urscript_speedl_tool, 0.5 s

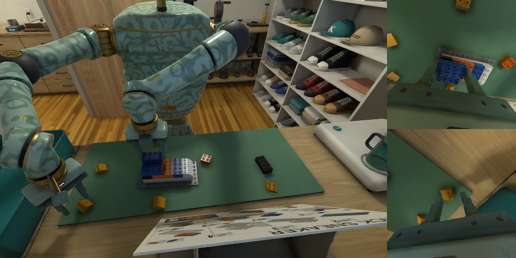R -321 468 238, 0 100 0, -54 0 -84, 44. L -129 434 378, 0 100 1, 100 0 7, 62. Base. Camera 1366, 0 65 76, 100 0 0

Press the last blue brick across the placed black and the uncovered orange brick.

speedl(in_tool([0.000, 0.000, 0.000, 0.00, 0.00, 0.00]), a=5) # right
rq_move(152) # right
speedl(in_tool([-0.003, 0.000, 0.029, 0.01, -0.01, 0.00]), a=5) # left
rq_move(134) # left
set_base([0.000, 0.000, 0.000])
